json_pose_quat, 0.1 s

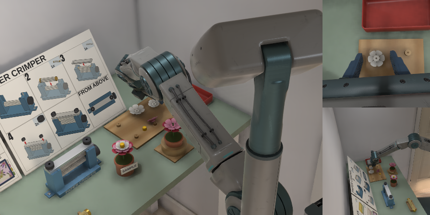R 761 -194 49, 21 -49 -84, -96 -29 -7, 56. Camera -467 574 1158, 66 -42 -62, -57 -82 -4
{"arm": {"position": [0.761, -0.194, 0.049], "rotation": [0.138, 0.764, -0.581, 0.245], "gripper": 0.056}}

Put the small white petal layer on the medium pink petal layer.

{"arm": {"position": [0.761, -0.193, 0.047]}}
